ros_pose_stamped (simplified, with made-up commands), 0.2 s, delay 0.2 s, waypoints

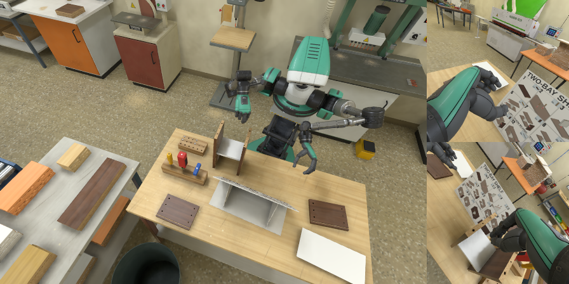R 577 -164 385, 1 -1 -100, 81 59 0, 0, tips 15 40 125, 24 50 126, 7 55 126, -10 40 62, -21 40 56. L 622 194 276, 80 -14 -58, -24 -97 -9, 42, tips 15 -18 124, 21 -75 126, 3 -75 125, -13 -76 122, -28 -78 109. Base. Camera 1331 88 1209, -52 -30 -80, -53 85 3
right_pose: {position: {x: 0.5770, y: -0.1635, z: 0.3853}, orientation: {x: 0.454, y: 0.891, z: -0.003, w: 0.004}}
right_gripper: {position: 0.0000}
right_thumb: {thumb_x: 0.0154, thumb_y: 0.0401, thumb_z: 0.1250}
right_index: {index_x: 0.0244, index_y: 0.0503, index_z: 0.1257}
right_middle: {middle_x: 0.0067, middle_y: 0.0546, middle_z: 0.1256}
right_ring: {ring_x: -0.0097, ring_y: 0.0405, ring_z: 0.0622}
right_little: {little_x: -0.0214, little_y: 0.0402, little_z: 0.0563}
left_pose: {position: {x: 0.6224, y: 0.1945, z: 0.2763}, orientation: {x: 0.881, y: -0.127, z: 0.456, w: 0.016}}
left_gripper: {position: 0.0421}
left_thumb: {thumb_x: 0.0152, thumb_y: -0.0180, thumb_z: 0.1241}
left_index: {index_x: 0.0210, index_y: -0.0751, index_z: 0.1255}
left_middle: {middle_x: 0.0035, middle_y: -0.0749, middle_z: 0.1254}
left_ring: {ring_x: -0.0126, ring_y: -0.0756, ring_z: 0.1218}
left_little: {little_x: -0.0278, little_y: -0.0781, little_z: 0.1089}
base: {forward: 0.0000, left: 0.0000, turn_left: 0.000}

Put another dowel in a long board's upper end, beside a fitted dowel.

right_pose: {position: {x: 0.5676, y: -0.1249, z: 0.3748}, orientation: {x: 0.407, y: 0.913, z: -0.003, w: 0.004}}
right_gripper: {position: 0.0007}
right_thumb: {thumb_x: 0.0158, thumb_y: 0.0444, thumb_z: 0.1238}
right_index: {index_x: 0.0238, index_y: 0.0488, index_z: 0.1254}
right_middle: {middle_x: 0.0065, middle_y: 0.0518, middle_z: 0.1245}
right_ring: {ring_x: -0.0097, ring_y: 0.0405, ring_z: 0.0620}
right_little: {little_x: -0.0211, little_y: 0.0402, little_z: 0.0564}
left_pose: {position: {x: 0.6222, y: 0.1949, z: 0.2761}, orientation: {x: 0.881, y: -0.127, z: 0.456, w: 0.016}}
left_gripper: {position: 0.0425}
left_thumb: {thumb_x: 0.0153, thumb_y: -0.0173, thumb_z: 0.1243}
left_index: {index_x: 0.0209, index_y: -0.0755, index_z: 0.1255}
left_middle: {middle_x: 0.0039, middle_y: -0.0757, middle_z: 0.1257}
left_ring: {ring_x: -0.0126, ring_y: -0.0749, ring_z: 0.1215}
left_little: {little_x: -0.0279, little_y: -0.0775, little_z: 0.1094}
base: {forward: 0.0001, left: -0.0003, turn_left: 0.000}
